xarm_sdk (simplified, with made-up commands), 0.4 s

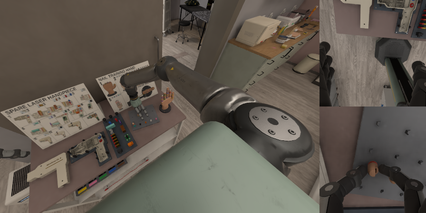R 624 -181 33, -4 -1 -100, -99 -10 4, 16, tips 0 -17 145, 23 102 129, 0 16 146, -23 103 129. L 427 340 390, 0 0 -100, 0 -100 0, 126, tips 0 76 145, 23 -74 147, 0 -74 147, -23 -74 147. Base. Head -35 53. Camera 116 -41 746, 49 -34 -80, -57 -82 0
right.set_servo_cartesian([624.4, -180.6, 32.8, 177.7, -0.2, -84.4])
right.set_gripper_position(108)
right.move_thumb(0.0, -17.4, 144.9)
right.move_index(23.0, 102.2, 129.1)
right.move_middle(0.0, 16.4, 146.2)
right.move_ring(-23.0, 102.7, 129.0)
left.set_servo_cartesian([426.8, 339.7, 390.1, 179.9, 0.1, 0.0])
left.set_gripper_position(850)
left.move_thumb(0.0, 75.7, 144.9)
left.move_index(23.0, -74.1, 146.5)
left.move_middle(0.0, -74.1, 146.5)
left.move_ring(-23.0, -74.1, 146.5)
base.move(0.0, 0.0, 0.0)
head.move(-34.9, 53.1)

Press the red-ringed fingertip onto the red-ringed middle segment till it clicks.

right.set_servo_cartesian([624.4, -180.9, 32.9, 177.7, -0.2, -84.4])
right.set_gripper_position(0)
right.move_thumb(0.0, -11.3, 143.3)
right.move_index(23.0, 99.2, 132.1)
right.move_middle(0.0, 7.8, 143.8)
right.move_ring(-23.0, 97.7, 133.0)
left.set_servo_cartesian([426.8, 339.6, 390.2, 180.0, 0.0, 0.0])
base.move(0.0, -0.2, 0.0)
